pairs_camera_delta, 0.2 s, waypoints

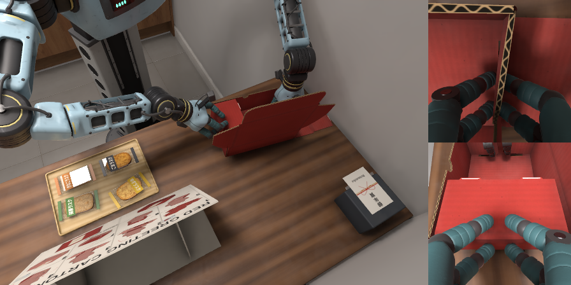R 13 -60 834, 66 16 73, 31 83 -46, 11, tips 19 -14 131, 19 13 131, -19 13 131, -19 -14 131. L 231 -90 924, 1 59 80, 95 -26 18, 0, tips 18 5 129, 19 -9 132, -19 -10 131, -19 4 129. Base. Camera 774, 3 -50 -87

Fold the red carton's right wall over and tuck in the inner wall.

R: position x=+1 y=+1 z=+1 rotation rx=+0.0 ry=-0.2 rz=+0.0 grip=+1 thumb thumb_x=+1 thumb_y=+1 thumb_z=+0 index index_x=+0 index_y=+1 index_z=+0 middle middle_x=+0 middle_y=+2 middle_z=+1 ring ring_x=+0 ring_y=+0 ring_z=+0 | L: position x=+0 y=+2 z=+3 rotation rx=+0.1 ry=+0.0 rz=+0.0 thumb thumb_x=+0 thumb_y=-8 thumb_z=-3 index index_x=+0 index_y=+11 index_z=-4 middle middle_x=+0 middle_y=+11 middle_z=-4 ring ring_x=+0 ring_y=-9 ring_z=-4
